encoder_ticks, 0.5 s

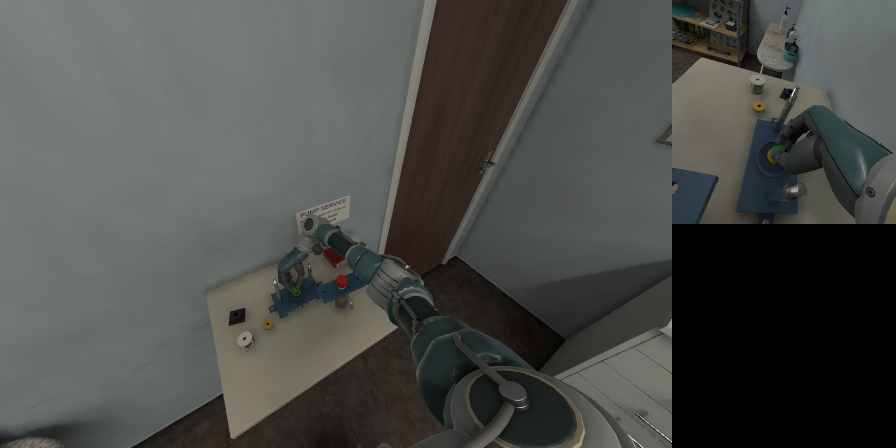R joints 49 24 -41 48 86 -85 -64, 577 -135 964, -31 8 -95, 24 97 1, 6, tips 16 35 124, 21 56 126, 4 56 126, -13 50 122, -28 52 109. Torso joints 890. Base. Camera 129 -46 1620, 66 -37 -66, -49 -87 0
2604,2324,1584,2595,3023,1086,1316,6,16,35,124,21,56,126,4,56,126,-13,50,122,-28,52,109,890,0,0,2048

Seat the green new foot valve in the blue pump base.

2599,2331,1586,2605,3025,1084,1318,0,16,42,122,21,53,124,4,54,124,-13,50,122,-28,52,109,890,0,0,2048
